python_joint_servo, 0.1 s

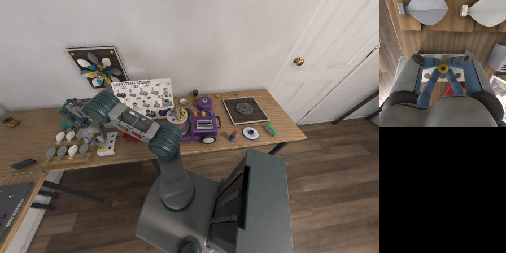R joints 52 -55 55 64 0 61 107, 665 -110 74, 0 0 -100, -26 -97 0, 22, tips 0 -20 157, 22 0 157, 0 21 157, -19 0 158. Torso joints 573. Base. Head -69 52. Camera -33 93 778, 22 -57 -79, -93 -36 0
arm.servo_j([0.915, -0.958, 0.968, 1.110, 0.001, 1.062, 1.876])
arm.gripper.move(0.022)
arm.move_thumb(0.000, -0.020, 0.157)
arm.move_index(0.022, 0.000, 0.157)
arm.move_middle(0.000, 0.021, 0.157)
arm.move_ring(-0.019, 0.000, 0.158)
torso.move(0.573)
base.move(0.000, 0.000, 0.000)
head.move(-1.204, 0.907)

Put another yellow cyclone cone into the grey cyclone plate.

arm.servo_j([0.914, -0.955, 0.907, 1.122, 0.001, 1.113, 1.874])
arm.gripper.move(0.008)
arm.move_thumb(0.000, -0.013, 0.154)
arm.move_index(0.013, 0.000, 0.153)
arm.move_middle(0.000, 0.010, 0.152)
arm.move_ring(-0.007, 0.000, 0.152)
